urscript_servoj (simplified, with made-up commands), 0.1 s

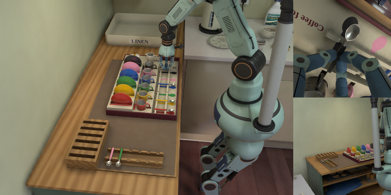R joints 32 23 115 6 37 -126, 366 -231 61, 0 1 -100, 0 100 1, 4, tips 0 -18 146, 6 1 147, -5 2 147. Torso joints 304. Base. Camera 315 1126 940, 9 -77 -63, -99 -12 0
servoj([0.5559, 0.3980, 2.0146, 0.0974, 0.6476, -2.2064])
rq_move(248)
set_thumb([0.000, -0.018, 0.146])
set_index([0.006, 0.001, 0.147])
set_middle([-0.005, 0.002, 0.147])
set_torso([0.304])
set_base([0.000, 0.000, 0.0000])

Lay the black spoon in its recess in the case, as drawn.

servoj([0.5562, 0.4124, 2.0150, 0.0895, 0.6282, -2.2002])
rq_move(251)
set_thumb([0.000, -0.013, 0.144])
set_index([-0.006, -0.003, 0.141])
set_middle([0.006, -0.004, 0.141])
